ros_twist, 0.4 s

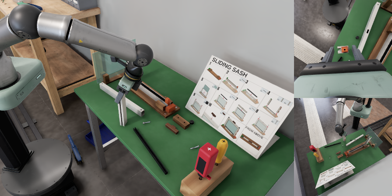R 604 -12 167, -42 8 -91, 17 99 0, 59. Base. Camera 834 -701 742, -14 76 -63, 98 18 0

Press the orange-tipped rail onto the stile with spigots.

twist: {linear: {x: -0.001, y: 0.002, z: 0.009}, angular: {x: 0.02, y: 0.17, z: 0.01}}
gripper: {position: 0.059}
cmd_vel: {linear: {x: 0.000, y: 0.000}, angular: {z: 0.000}}
